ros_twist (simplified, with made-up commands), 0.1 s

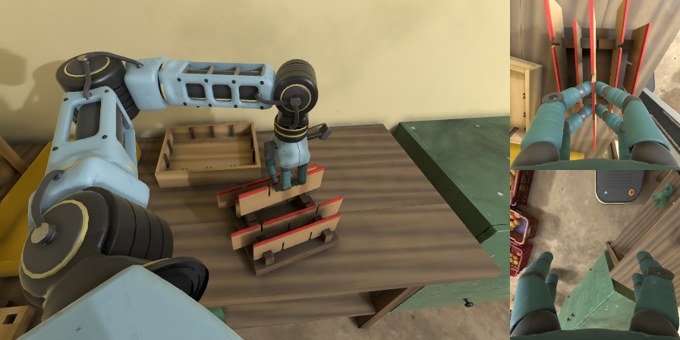R 416 -225 1122, 0 0 -100, 0 100 0, 112, tips 19 -66 131, 19 66 131, -19 66 131, -19 -66 131. L 390 291 962, 1 0 -100, -32 -95 0, 0, tips 19 4 130, 19 -8 131, -19 -8 131, -19 5 130. Head 49 45. Camera 106 61 1361, 46 53 -71, 75 -66 0

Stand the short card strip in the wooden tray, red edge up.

right_twist: {linear: {x: 0.001, y: -0.004, z: -0.001}, angular: {x: 0.00, y: 0.00, z: 0.00}}
right_gripper: {position: 0.112}
right_thumb: {thumb_x: 0.000, thumb_y: 0.000, thumb_z: 0.000}
right_index: {index_x: 0.000, index_y: 0.000, index_z: 0.000}
right_middle: {middle_x: 0.000, middle_y: 0.000, middle_z: 0.000}
right_ring: {ring_x: 0.000, ring_y: 0.000, ring_z: 0.000}
left_twist: {linear: {x: 0.007, y: 0.186, z: 0.033}, angular: {x: 0.00, y: 0.00, z: 0.70}}
left_gripper: {position: 0.000}
left_thumb: {thumb_x: 0.000, thumb_y: 0.000, thumb_z: 0.000}
left_index: {index_x: 0.000, index_y: 0.000, index_z: 0.000}
left_middle: {middle_x: 0.000, middle_y: 0.000, middle_z: 0.000}
left_ring: {ring_x: 0.000, ring_y: 0.000, ring_z: 0.000}
head: {pan: 0.00, tilt: 0.00}
